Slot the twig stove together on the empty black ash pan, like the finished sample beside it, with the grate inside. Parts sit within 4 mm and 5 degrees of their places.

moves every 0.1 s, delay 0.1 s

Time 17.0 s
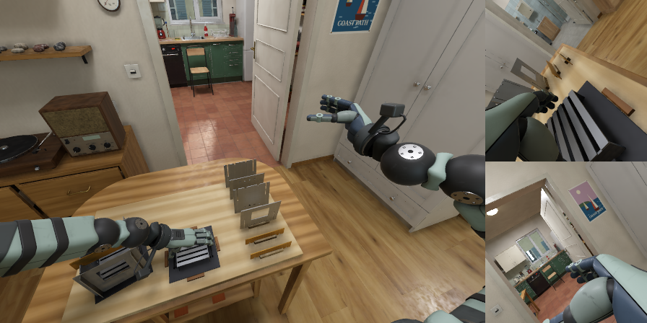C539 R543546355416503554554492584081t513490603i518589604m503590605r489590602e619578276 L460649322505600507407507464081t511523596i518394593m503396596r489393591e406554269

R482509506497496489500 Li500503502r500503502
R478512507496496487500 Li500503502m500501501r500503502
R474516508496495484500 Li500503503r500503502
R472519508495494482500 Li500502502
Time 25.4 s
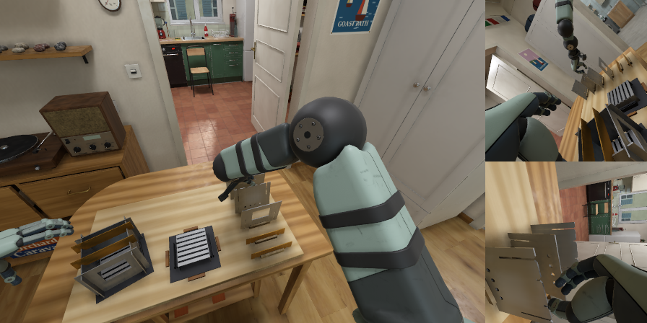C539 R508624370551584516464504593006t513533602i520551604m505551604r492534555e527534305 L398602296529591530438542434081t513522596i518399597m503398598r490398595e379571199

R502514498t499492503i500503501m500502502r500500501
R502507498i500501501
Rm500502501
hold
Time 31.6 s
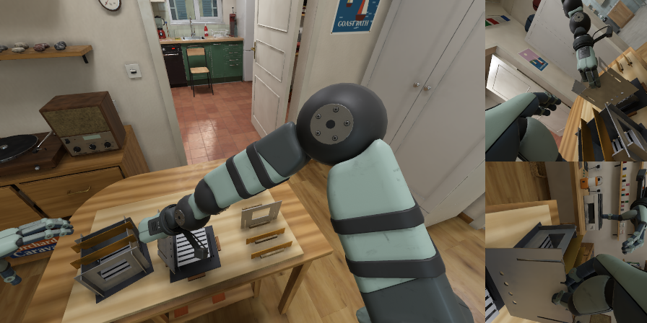C539 R446617318480584550406498465000t512535604i520543606m505544605r492537547e529526299 L398602296529591530438542434081t513522596i518399597m503398598r490398595e379571199

R502502501499501503500
R502503501499501504500
R502504500500501504500
R502507499
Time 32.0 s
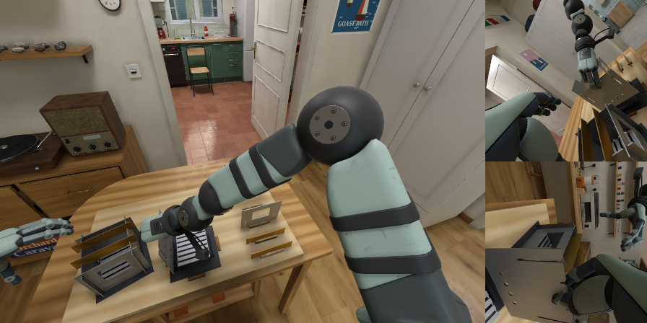C539 R446619319477584550406494466000t512535604i520543606m505544605r492537547e530528301 L398602296529591530438542434081t513522596i518399597m503398598r490398595e379570199

R502509499
R503509500
R505507501
hold
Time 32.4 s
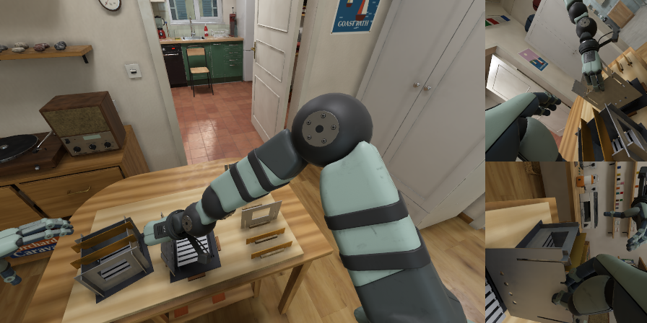C539 R447623319476583550406493466000t512535604i520543606m505544605r492537547e529531303 L398602296529591530438542434081t513522596i518399597m503398598r490398595e379571199

R503501499
hold
R501499499
R501498499500501501500
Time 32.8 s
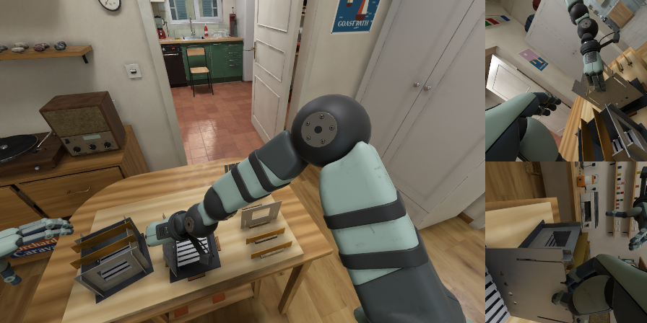C539 R447624319476583550406493466000t512535604i520543606m505544605r492537547e529531303 L398602296529591530438542434081t513522596i518399597m503398598r490398595e379571199

R501499499
R501501500501501501500
R501504500
R501507499
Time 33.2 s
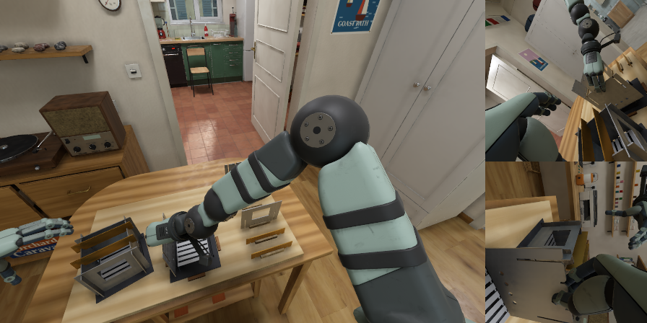C539 R447625319476583551406492468000t512535604i520543606m505544605r492537547e529532303 L398602296529591530438542434081t513522596i518399597m503398598r490398595e379571199

R501508499e498509507
R501507499
R501504499
hold
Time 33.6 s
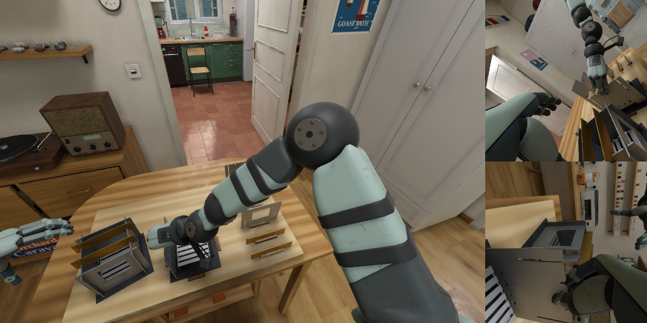C539 R447628319476583551406492468000t512535604i520543606m505544605r492537547e528535305 L398602296529591530438542434081t513522596i518399597m503398598r490398595e379571199

hold
hold
R502500499t504521490i497488494m499491495
Rt501500500i500499500m500499500
Rt500499500i499501500m500501500
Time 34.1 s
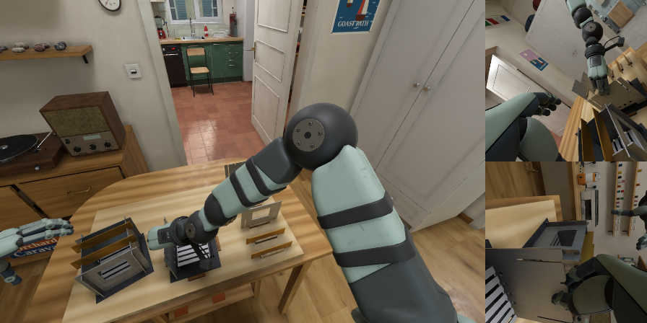C539 R447628319476583551406492468000t512534605i523543605m504544605r492537547e528535305 L398602296529591530438542434081t513522596i518399597m503398598r490398595e379571199

hold
R501500500t500501499i499501499m500501499
Rt500500499i499501500m500501500
Rt500496500i499505500m500505500
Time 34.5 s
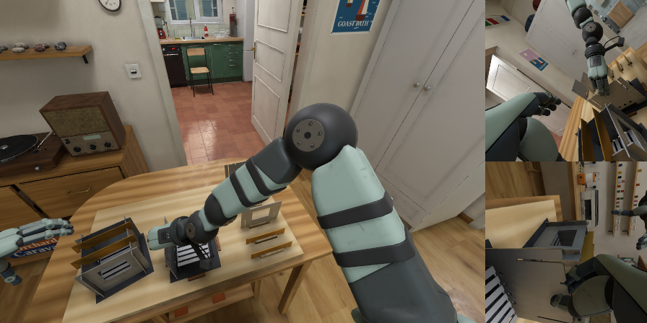C539 R447628319476583551406492468001t512532604i520545606m505546605r492537547e528535306 L398602296529591530438542434081t513522596i518399597m503398598r490398595e379571199

Rt500492500i500511500m501510500r500499504
Rt501489500i500512499m501511500
Rt501492500i500508500m500507500r500499504
R501498499r500499504
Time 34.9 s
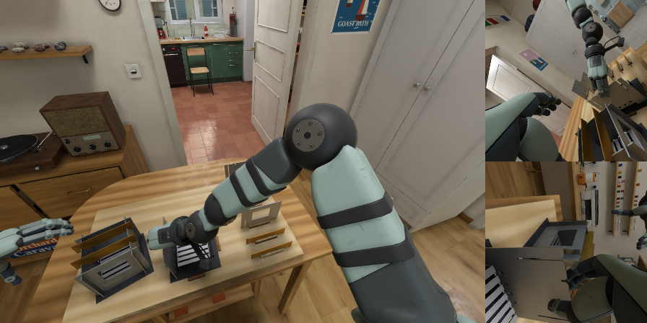C539 R447628319476583551406492468021t512523604i520556605m505557605r492535551e528535306 L398602296529591530438542434081t513522596i518399597m503398598r490398595e379571199

R501493499t500499500r500499504
R502485500
R503475501500501500500r500499502
R505470504500503500500
